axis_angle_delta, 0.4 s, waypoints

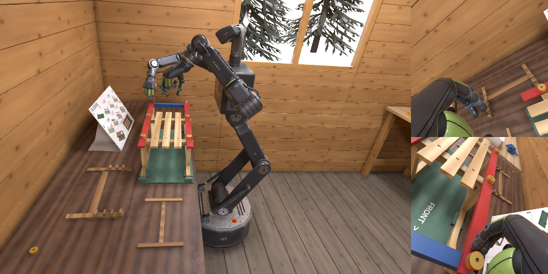R 501 -215 222, -1 0 -100, 16 99 0, 31, tips 15 23 124, 24 70 125, 6 70 125, -10 40 66, -21 39 59. L 364 401 480, 1 1 -100, -99 -17 -1, 33, tips 16 -23 124, 24 -71 126, 7 -71 125, -10 -40 66, -21 -39 60. Base. Camera 355 1404 831, -13 -87 -48, -99 10 7

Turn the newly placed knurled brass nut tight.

right position: 0.1 0.0 0.0; rotation: 0.00 -0.01 1.00 55.1; gripper: 3.2; thumb: 0.0 0.0 0.1; middle: 0.0 0.0 0.0; ring: 0.0 0.0 0.0; little: 0.1 0.0 0.0
left position: 0.0 0.1 0.0; rotation: -0.08 -0.16 -0.98 0.5; gripper: 3.3; thumb: 0.1 0.1 0.0; index: 0.0 0.0 0.0; middle: -0.1 -0.1 0.0; ring: 0.0 0.0 -0.1; little: 0.0 0.0 0.0
base: 0.0 -0.1 0.0
